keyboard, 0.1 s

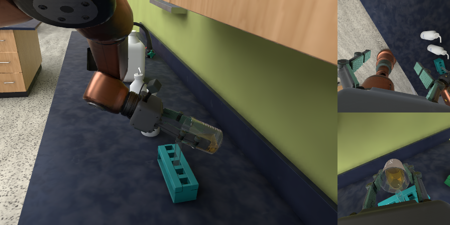R 105 351 551, 92 38 1, 1 0 -100, 68. L -385 91 935, 0 100 0, 87 0 -49, 138. Camera 508, 3 47 88, 100 -7 0

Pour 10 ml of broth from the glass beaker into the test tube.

R> x9
